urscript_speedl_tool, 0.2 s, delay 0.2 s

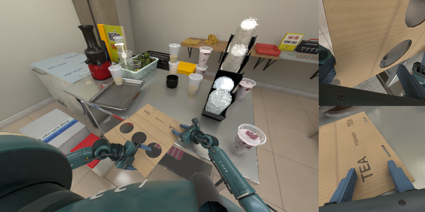R 111 559 418, -55 46 70, 79 0 62, 58. L -80 565 244, 68 72 14, 52 -60 60, 97. Base. Head 18 42. Camera 576, 0 67 74, 100 0 0

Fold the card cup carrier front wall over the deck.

speedl(in_tool([0.000, 0.000, 0.000, 0.00, 0.00, 0.00]), a=5) # right
rq_move(121) # right
speedl(in_tool([-0.045, 0.126, -0.092, 0.09, -0.17, -0.02]), a=5) # left
rq_move(31) # left
set_base([0.000, 0.000, 0.00])
set_head([0.00, 0.00])
